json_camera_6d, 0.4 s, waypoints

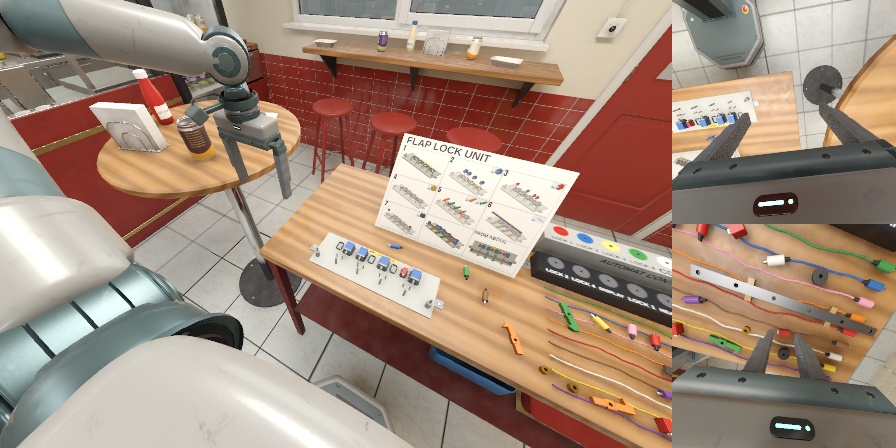R 831 392 360, 0 67 75, 95 24 -22, 40. L -178 -99 556, 0 67 74, -88 -35 32, 128. Base. Camera 577, 0 -67 -74
{"right": {"position": [0.831, 0.392, 0.360], "rotation": [0.325, -0.706, 0.630, 0.946, 0.241, -0.218], "gripper": 0.040}, "left": {"position": [-0.178, -0.099, 0.556], "rotation": [-0.477, 0.654, -0.588, -0.879, -0.353, 0.320], "gripper": 0.128}, "base": [0.000, 0.000, 0.000]}

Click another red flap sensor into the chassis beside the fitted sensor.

{"right": {"position": [0.829, 0.396, 0.369], "rotation": [0.321, -0.706, 0.631, 0.947, 0.238, -0.215], "gripper": 0.040}, "left": {"position": [-0.178, -0.099, 0.556], "rotation": [-0.477, 0.654, -0.588, -0.879, -0.353, 0.320], "gripper": 0.128}, "base": [0.000, 0.000, 0.000]}
